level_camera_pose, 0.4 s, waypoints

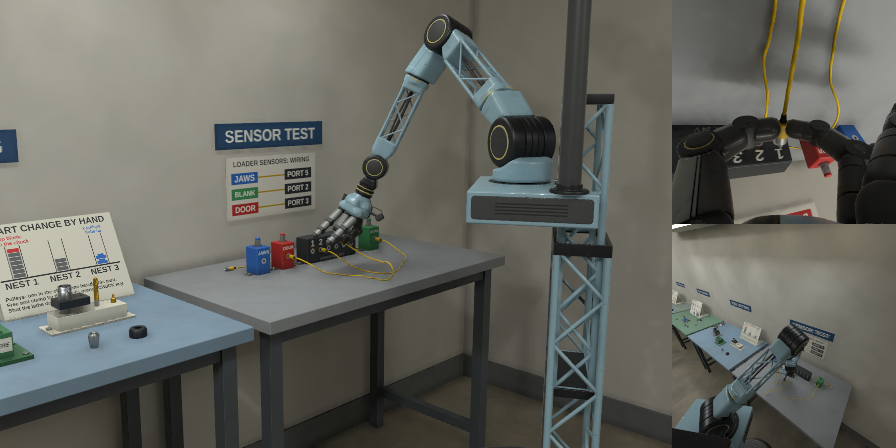R 17 459 2259, -41 91 2, -53 -22 -82, 4, tips 0 -16 157, 30 124 158, 0 12 159, -30 119 162. Base. Camera 1397, 0 17 98, 100 0 0
R504615815459591502447478418004t500500500i500500500m500500500r500500500 B500500500

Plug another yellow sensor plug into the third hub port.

R505622829460587470443451434000t500517490i500503497m500473481r500502498
